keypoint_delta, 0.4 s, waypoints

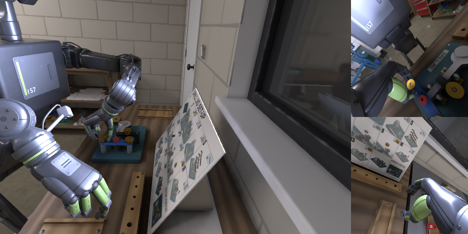R -169 355 287, -1 100 0, 98 1 -21, 50, tips 15 14 124, 24 79 125, 6 79 125, -10 41 66, -21 39 59. L -254 393 618, 0 100 0, 97 0 -25, 26, tips 17 -25 124, 24 -66 125, 6 -66 125, -10 -43 56, -22 -42 51. Base. Camera 478, 2 43 90, 100 -6 0

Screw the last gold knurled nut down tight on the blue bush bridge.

R500500500t500500500i500500500m500500500r500500499l501500499 L499499499507500521497500484t500501500i500498500m500498500r500501500l500500500 B500500500
